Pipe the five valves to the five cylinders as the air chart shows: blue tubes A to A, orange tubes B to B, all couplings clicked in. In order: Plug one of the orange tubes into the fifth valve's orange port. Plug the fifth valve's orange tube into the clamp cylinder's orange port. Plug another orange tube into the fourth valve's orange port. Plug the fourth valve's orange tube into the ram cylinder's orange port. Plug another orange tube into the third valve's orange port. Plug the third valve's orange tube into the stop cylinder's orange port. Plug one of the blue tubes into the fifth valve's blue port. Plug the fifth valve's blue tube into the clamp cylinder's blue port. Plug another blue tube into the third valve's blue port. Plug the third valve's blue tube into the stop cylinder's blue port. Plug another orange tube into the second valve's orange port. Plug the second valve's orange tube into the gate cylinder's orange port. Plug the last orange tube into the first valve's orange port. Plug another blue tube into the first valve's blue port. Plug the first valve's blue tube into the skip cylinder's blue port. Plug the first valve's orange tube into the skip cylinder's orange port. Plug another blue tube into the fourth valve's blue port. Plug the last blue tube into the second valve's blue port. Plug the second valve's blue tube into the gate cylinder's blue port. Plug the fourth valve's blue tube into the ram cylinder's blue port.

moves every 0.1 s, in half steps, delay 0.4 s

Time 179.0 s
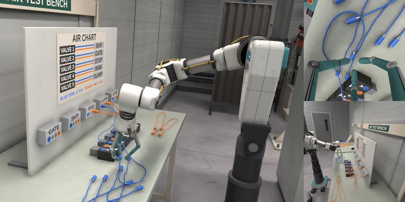C516 R482636518491595529402487512026t500481700i517510700m483509700e526557580

R502540499e505514496
R502526499e502506499
hold
hold
R502502499
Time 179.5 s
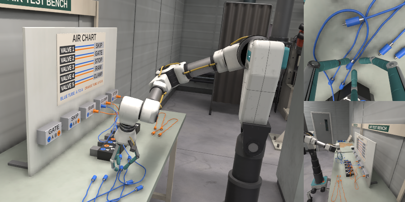C516 R482648518489595529401487503026t500481700i517510700m483509700e527562578

Ri501501500
hold
Rt500504500i498499501m503499500
Rt500506500i497498501m505497500
R502502499t500506500m505497500
R502504499t500506500i496497500m505497500
R503506500t500506500i496497500m505497500
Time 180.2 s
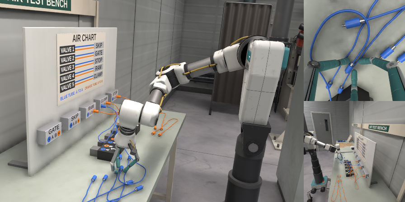C516 R482650518488595529401487503025t500481700i516509699m483509700e528562578

Rt500501499i496497500m501500499
Ri497497500
R503504500i497497500
Ri497497500m500499500
Rt500499500
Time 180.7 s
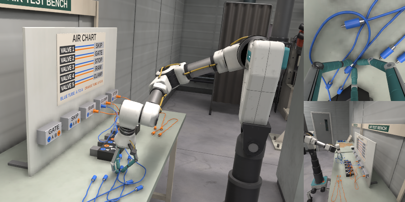C516 R482650517488595529401487503012t500489700i511507699m488507700e528562578

Ri497497500
hold
Ri497497501
hold
Ri497497500
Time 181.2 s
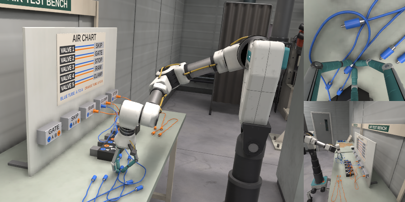C516 R482650517488595529401487503011t500487699i506505699m488507700e528563578

Ri496496500
hold
Rt500503499i497496498m505497498
Rt500511496i489492493m514492494
Rt500518493i481487488m522487490
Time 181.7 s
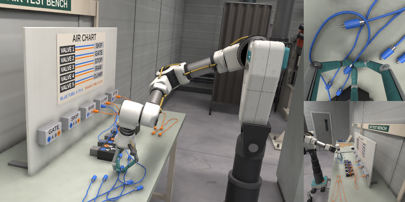C516 R482651517488595529401487503009t500486699i503503700m488507700e528563578

Rt500517493i479486488m521488490
Rt500512496i485490492m515492494
Ri484489492m515492494
Ri485490492m514492494
Rt500514496i482488491m517491493
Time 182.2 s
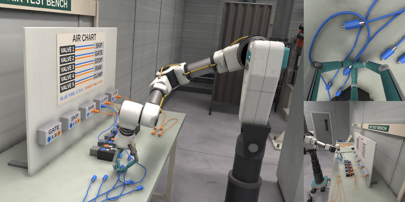C516 R482651518488595529401487503001t500489698i500502698m492504698e528563578

Rt500515494i480487489m519489491
R502498499t500516494i479486488m520489491
Rt500517494i478486488
Rt500514495i482488490m517490492
R502496499t500512496i484489492m515492494
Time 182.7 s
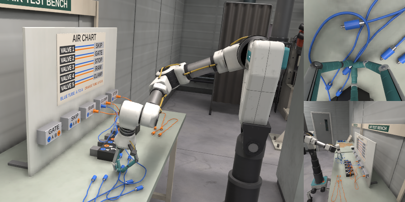C516 R482651518488595529401487503001t500490698i500502698m493504698e528563578

R500494497t500508497i488491494m511494496
R500488497t500504499i493495497m505497498
R502478496t500505499i492494497m506496498
R502466496t500505499i493495497m506497498
R503448497
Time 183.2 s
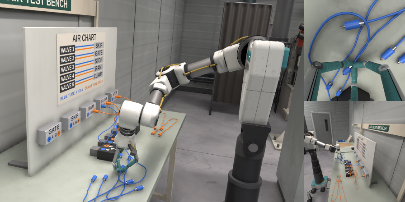C516 R482651518488595529401487503001t500490698i500502699m493504698e528563578

R502432499
R500418497
R502418499e488460510
R500440497
R502464499
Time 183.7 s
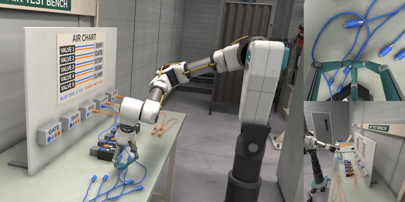C516 R482647518488595529401487503002t500489699i500501699m492504698e527561579

hold
hold
hold
R502498496
hold
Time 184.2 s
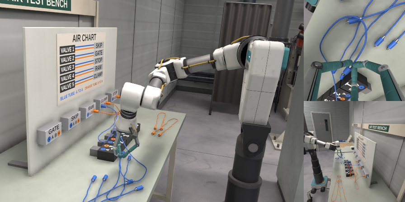C516 R482634518488595529401487503002t500489699i500501699m492505698e526555581

hold
hold
hold
R500498497
hold
